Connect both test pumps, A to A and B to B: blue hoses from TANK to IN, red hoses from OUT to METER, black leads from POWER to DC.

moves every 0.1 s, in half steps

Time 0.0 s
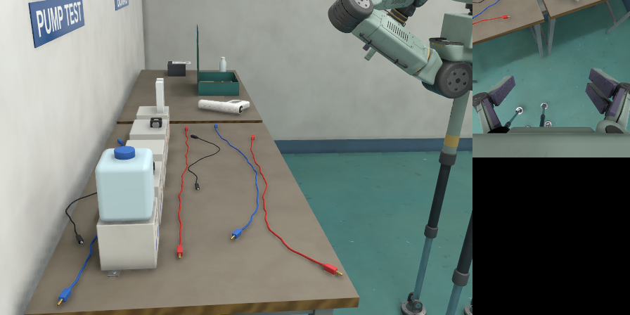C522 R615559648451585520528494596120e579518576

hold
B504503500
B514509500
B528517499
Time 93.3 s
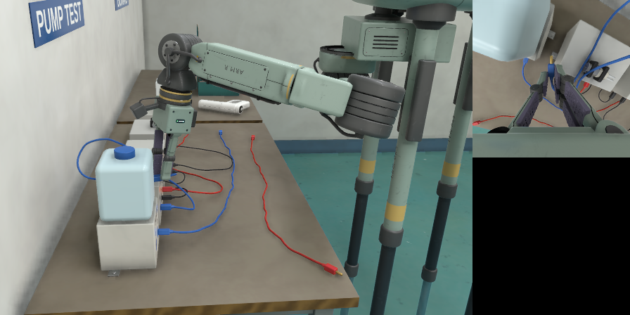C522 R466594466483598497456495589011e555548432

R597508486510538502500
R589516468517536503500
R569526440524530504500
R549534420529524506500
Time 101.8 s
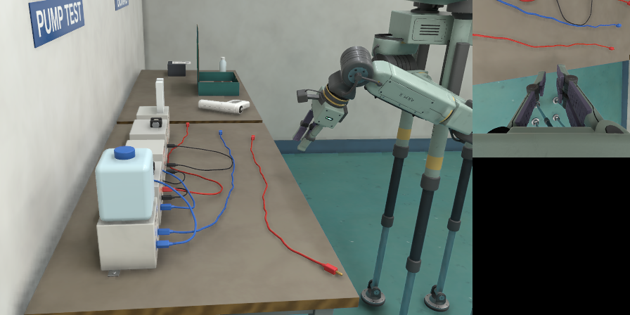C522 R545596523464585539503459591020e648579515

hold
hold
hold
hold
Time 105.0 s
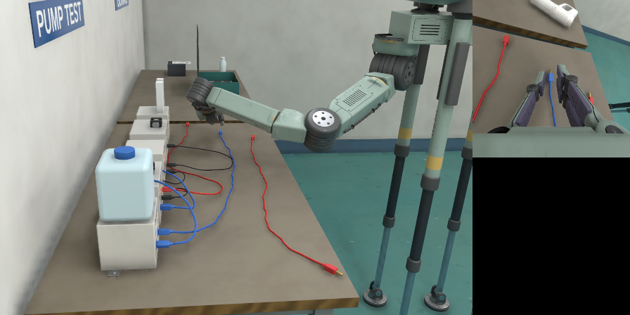C522 R485612622515557581595469504020e559595543

hold
hold
R502508505
R507520510
R509534516
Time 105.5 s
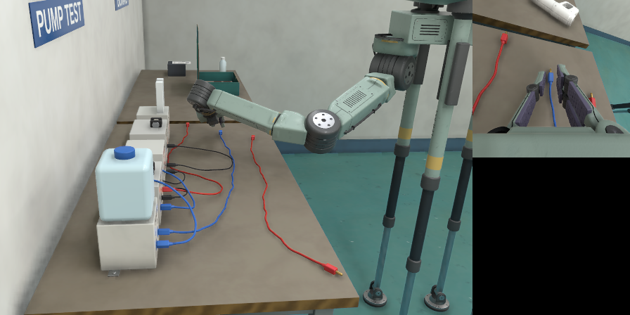C522 R486615623515557581595469504020e560596543

R512542517
R510536517
R508526512
R505514506
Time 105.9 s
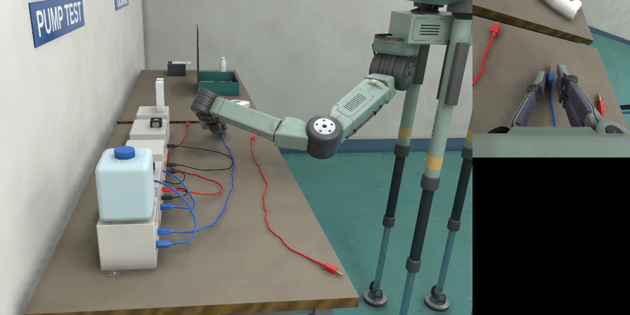C522 R487621626515557581595469504020e561600544

hold
hold
R500498500500500500480
hold
hold
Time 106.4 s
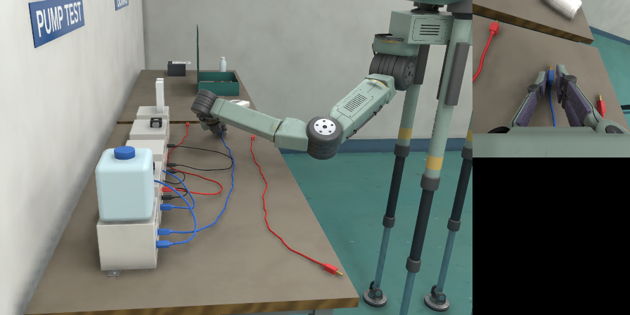C522 R488622626515557581595469504014e561601544

hold
hold
hold
hold
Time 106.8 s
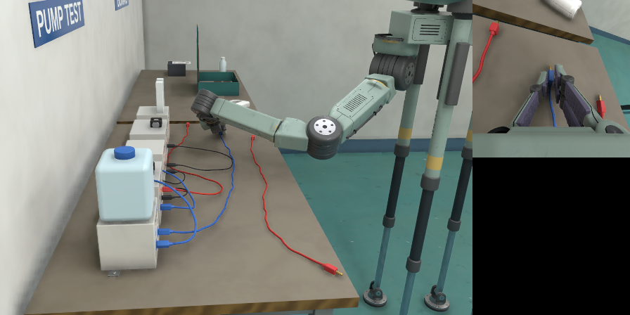C522 R488622626515557581595469504011e561601544

hold
hold
hold
R500482500
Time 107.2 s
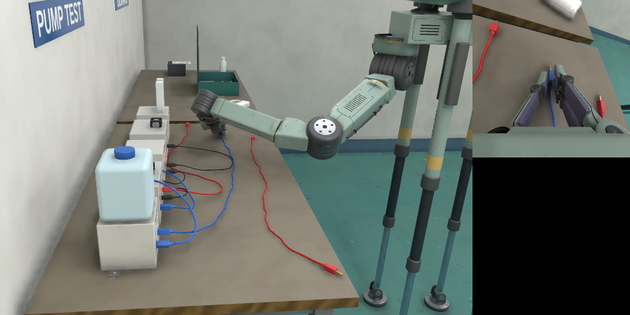C522 R488622626515557581595469504011e561601544

R499460498
R495432489499492503500
R494420477499480503500
R490434463500470504500
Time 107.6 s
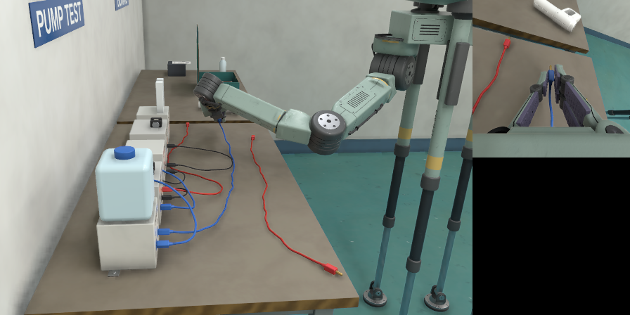C522 R487608623506558581595471513011e562596540

R488464455501464506500
R487486451499462507500
R486496449499460507500
R486500449497460508500
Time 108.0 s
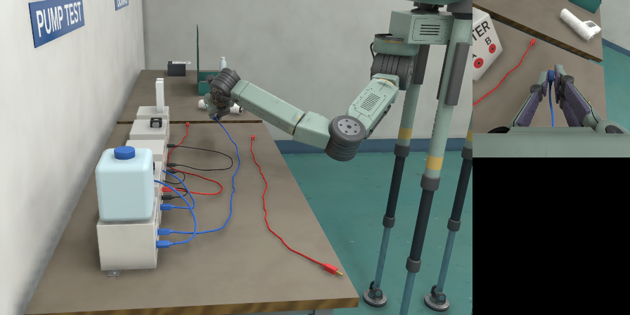C522 R484605613481558579589476539011e573597532

R486502449497460508500
R486500449496462506500
R487500449496460506500
R487500449494460507500
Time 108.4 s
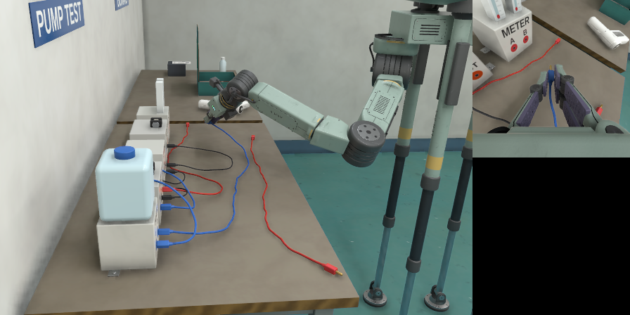C522 R481605602457559569575481563011e584598526

R487500449494460507500
R487500447494460505500e537502485
R487500449495460504500
R487500449494460505500
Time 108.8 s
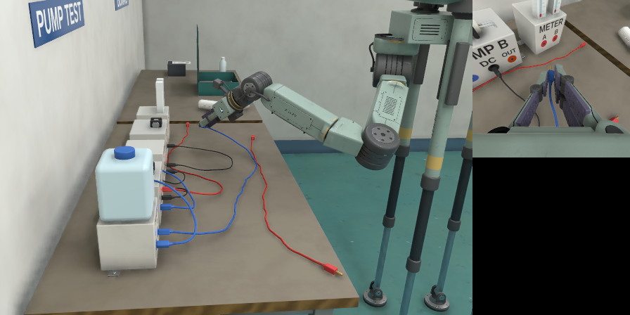C522 R478605592437559551555486583011e592599522

R487500449493460503500
R487500449493462503500
R488502446493460503500
R488502446493460503500
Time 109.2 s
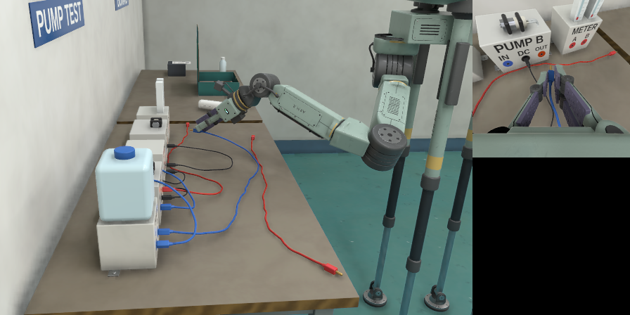C522 R476605581425559529530492595011e596598521

R487500449492460502500
R487500449492460502500
R485504448492460502500
R476518447492462502500
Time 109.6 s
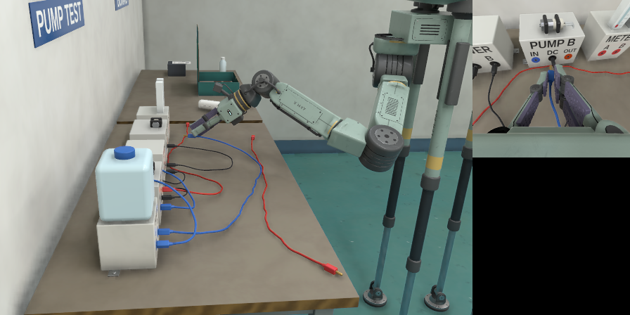C522 R473606570419559504503497600011e594600522

R468532453493466499500
R467540471496478500500
R470538487
R481522498
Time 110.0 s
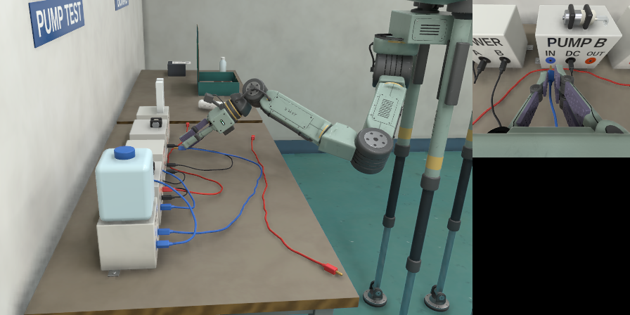C522 R466613565420559491489500599011e590603525

hold
hold
hold
R490506498
R479508497501502497500
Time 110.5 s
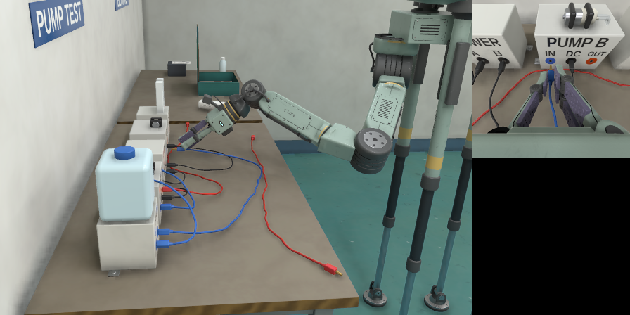C522 R466613565420559492490500599011e589603525

R474506496
R474502496500502500500
R475502498
R474502496499500503500
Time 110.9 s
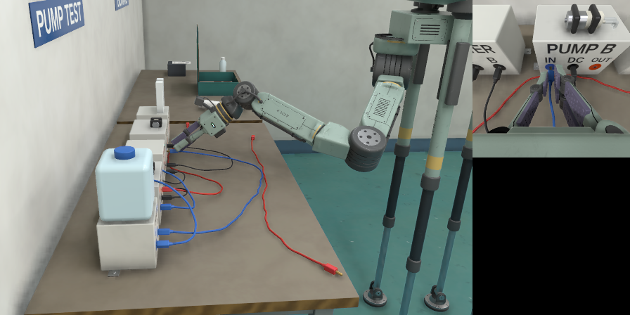C522 R460615564420560493491500600011e585602526

R472502497500500504500
R470502496499500507500
R472504495
R480502496
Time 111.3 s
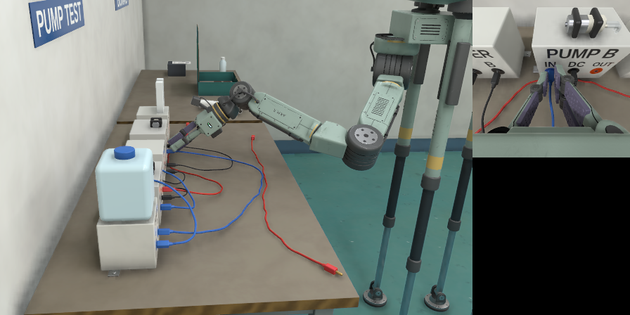C522 R458615564420560493491500600011e584601527

R490502498500500504500
R500500500500500500500
R503500501
hold
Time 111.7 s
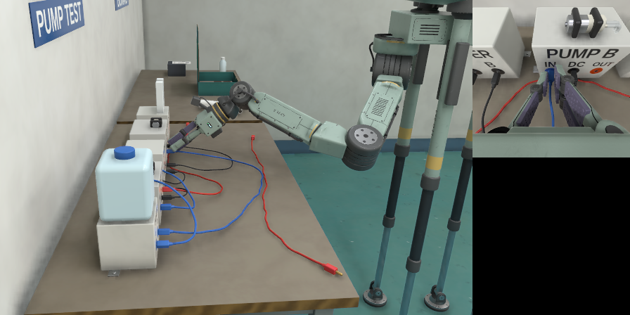C522 R458615564420560493491500600011e584601527

hold
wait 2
R496500500501500502500
R490500498
R484502499500500504500
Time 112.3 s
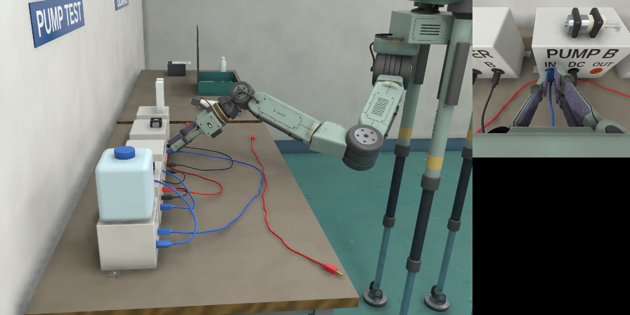C522 R458615564420560493491500600011e584601527

R479502497499500507500
hold
R479502497
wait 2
R491502500499500503500e499496498
R503500501500500500500
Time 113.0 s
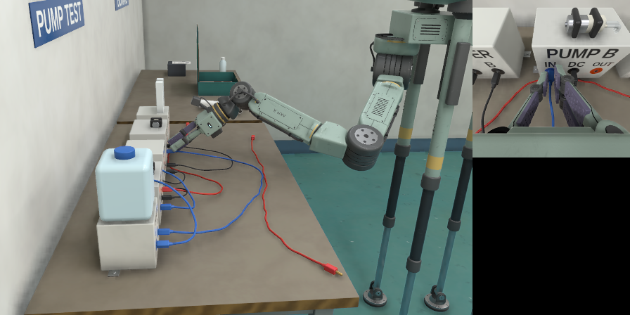C522 R458615564420560493491500600011e584601527

hold
R503500501
hold
hold
R503500501500500500510
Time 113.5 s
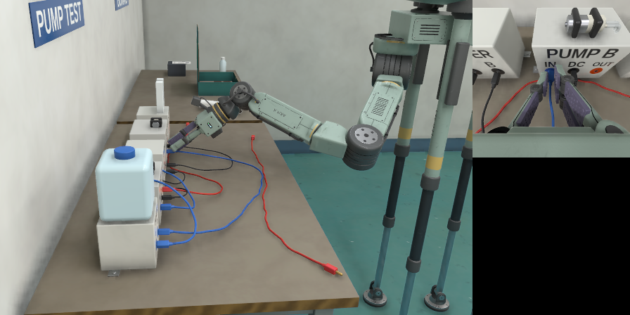C522 R458615564420559493491500600011e584601527

R503500501500500500509
hold
hold
R507494501
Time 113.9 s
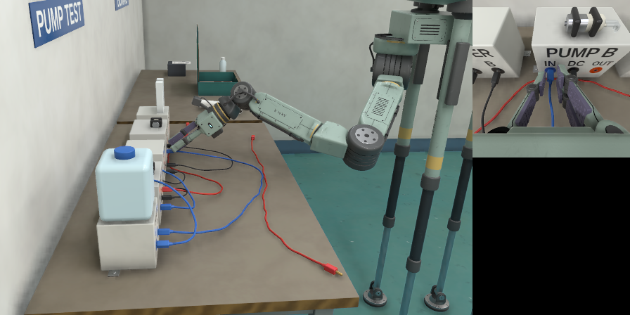C522 R458615564420559493491500600020e584601527

R521480503
R534466517500506496500
R539460537500518491500
R531464558500528487500
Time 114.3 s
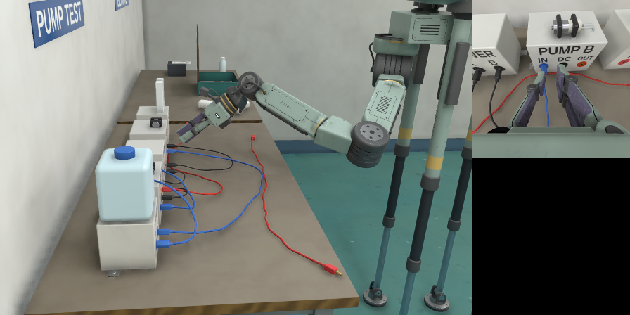C522 R465608569422562499499500600020e586598524

R514476569500534485500
R499488575499536483500
R493496571499536483500
R491498572497538484500
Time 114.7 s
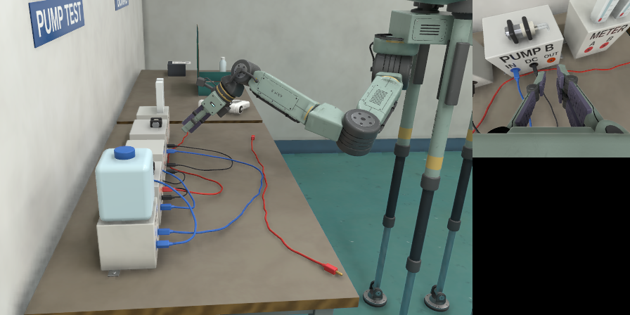C522 R465606584432571517524500597020e579590525

R490498570496538486500
R491498572495538485500
R492496570495536485500
R491496572493536485500
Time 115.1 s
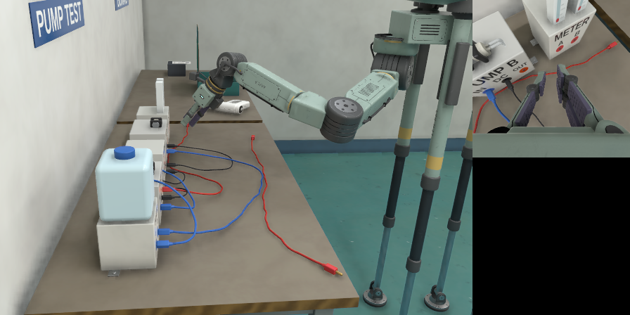C522 R464605598446579530549500587020e569583529

R491498572492536486500
R490498570492536486500
R492498570490538487500
R492498570489538490500
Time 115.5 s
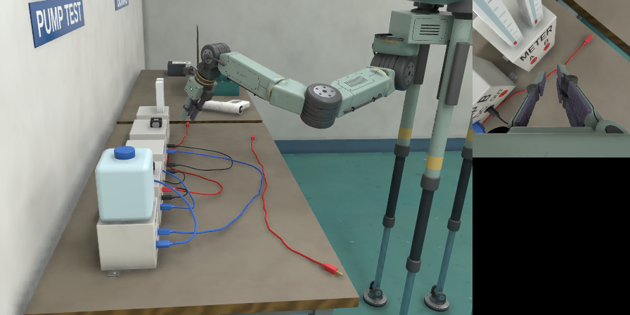C522 R462605613463586536570500571020e557577539

R492498570489536490500
R492498570489536490500
R491498568487536491500
R491498568486536493500
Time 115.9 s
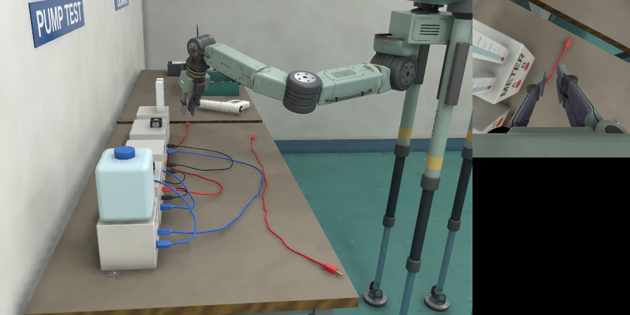C522 R460605627479591536586500550020e546571552

R490496570486536493500
R491498568486536493500
R491500568484536494500
R491506568483536497500
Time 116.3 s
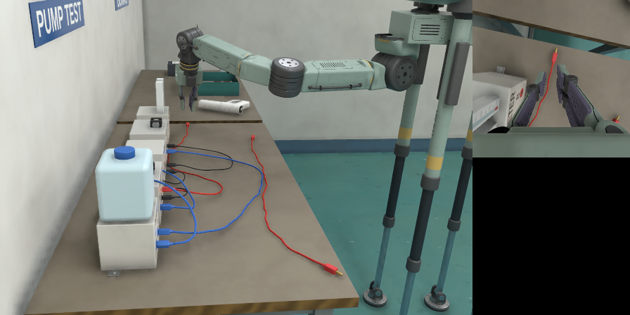C522 R458604642493595530597499526020e537565570

R492514565486534498500
R495528546488526499500
R497538521494514501500
R499534503
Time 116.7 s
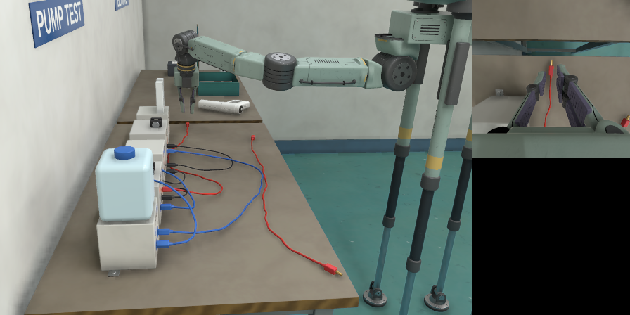C522 R458610650498597524599500511020e533563585

R498518496
R499504498500500500500
hold
hold
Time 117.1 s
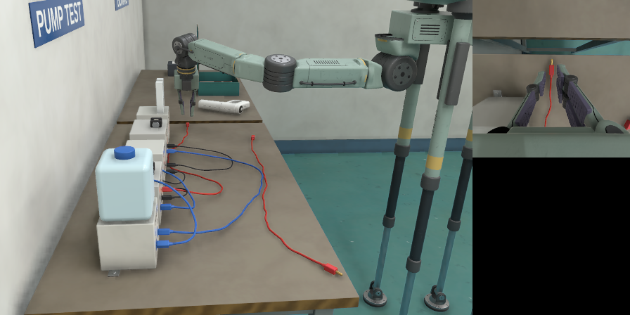C522 R457612649498597524599500510020e533564585

R499512498
R501524497500502500500
R502540495500504500500
R502546495500504500500
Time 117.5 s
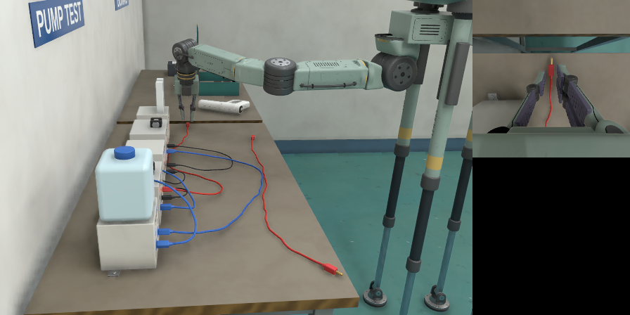C522 R458618649498597524600500509020e533567584

R501540493
R500530496500502500500
R501516497
hold
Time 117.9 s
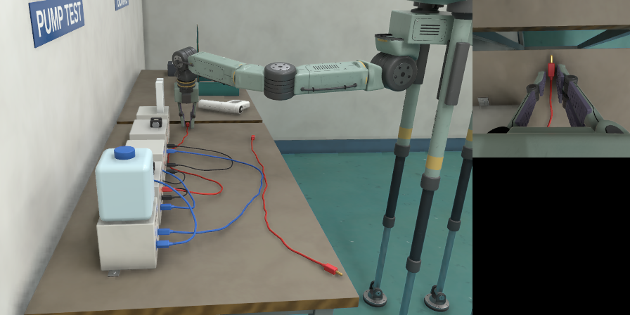C522 R458623648498597524600500508020e533570583

R500500500
R500500500500500500480
hold
hold
hold
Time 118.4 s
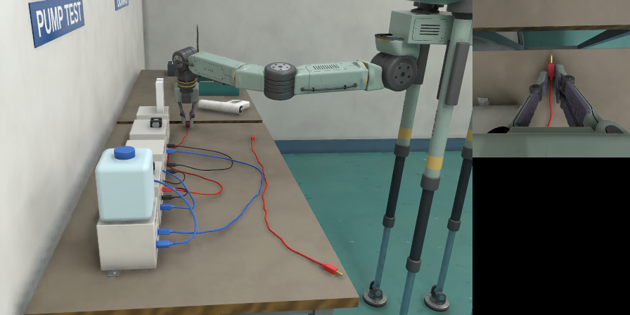C522 R458623648498597524600500508012e533570583

hold
hold
hold
hold
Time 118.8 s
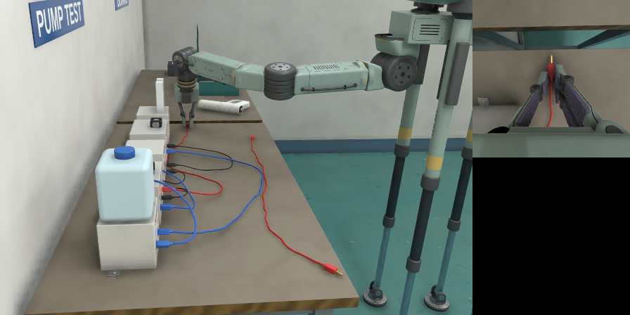C522 R458623648498597524600500508011e534570583

hold
hold
R500482500
R499460498500498500500
